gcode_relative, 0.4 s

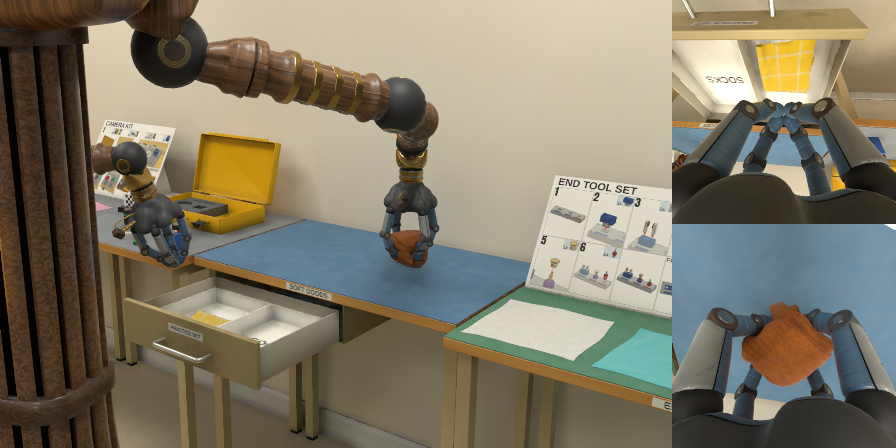R 777 -488 223, 0 0 -100, 70 72 0, 53, tips 0 -37 179, 35 0 178, 0 36 178, -36 0 179. L 536 53 212, 29 -19 -94, -39 87 -30, 5, tips 0 13 177, 12 -1 178, 0 -12 178, -12 -1 178. Base. Camera -1070 -949 795, 91 32 -26, 34 -94 0

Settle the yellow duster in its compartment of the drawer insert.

T1 G91 G1 X-36.0 Y45.6 Z2.1 A0.1 B0.0 C-3.3 S53.0
T2 G91 G1 X0.0 Y0.0 Z0.0 A0.0 B0.0 C0.0 S1.5
